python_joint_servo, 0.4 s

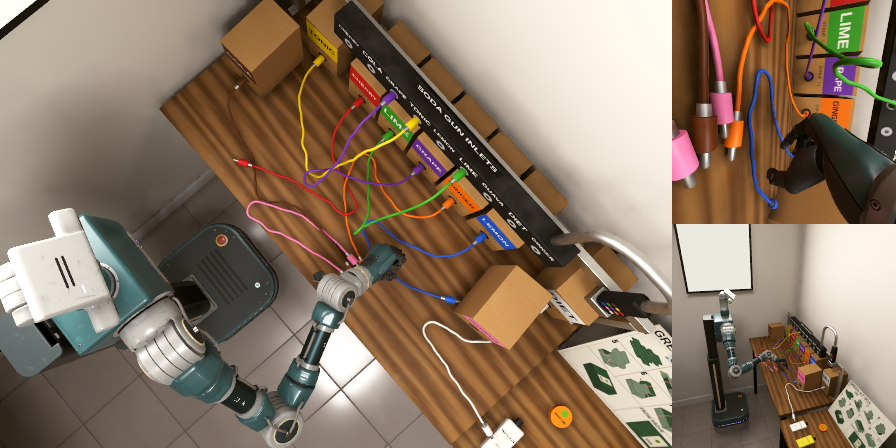R joints -1 50 -11 118 11 -55 -11, 522 -341 45, 39 -60 -70, 84 55 0, 22, tips 19 19 125, 15 69 125, 6 44 74, -10 40 66, -22 39 60. Torso joints 729. Base. Camera 391 -239 1338, 6 6 -100, 77 -63 1
arm.servo_j([-0.023, 0.881, -0.195, 2.053, 0.184, -0.969, -0.198])
arm.gripper.move(0.022)
arm.move_thumb(0.019, 0.019, 0.125)
arm.move_index(0.015, 0.069, 0.125)
arm.move_middle(0.006, 0.044, 0.074)
arm.move_ring(-0.010, 0.040, 0.066)
arm.move_little(-0.022, 0.039, 0.060)
torso.move(0.729)
base.move(0.000, 0.000, 0.000)

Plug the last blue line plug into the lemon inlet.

arm.servo_j([0.110, 0.973, -0.192, 1.786, 0.380, -0.815, -0.304])
arm.gripper.move(0.017)
arm.move_thumb(0.015, 0.025, 0.125)
arm.move_ring(-0.010, 0.040, 0.065)
arm.move_little(-0.021, 0.039, 0.059)
